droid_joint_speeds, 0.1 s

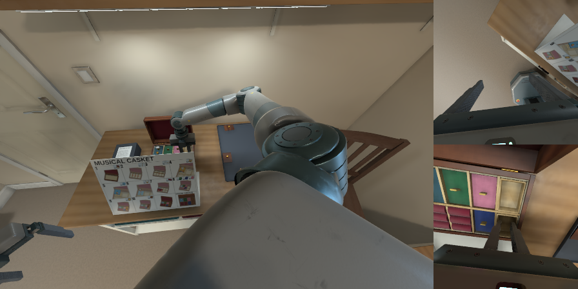R joints 57 49 -83 93 -100 73 -93, 536 -300 39, -16 15 -98, -71 -71 0, 26. L joints 114 -23 147 115 85 40 103, 530 288 190, 0 0 -100, 0 -100 0, 128. Torso joints 851. Base. Head -50 52. Camera 105 -60 769, 39 -47 -79, -77 -64 0

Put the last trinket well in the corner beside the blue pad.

[0.00, 0.00, 0.00, -0.01, 0.00, 0.00, -0.01, 0.77, 0.00, 0.00, 0.00, -0.01, -0.01, 0.00, 0.01, 0.00, 0.000, 0.000, 0.000, 0.00, 0.00, 0.00]
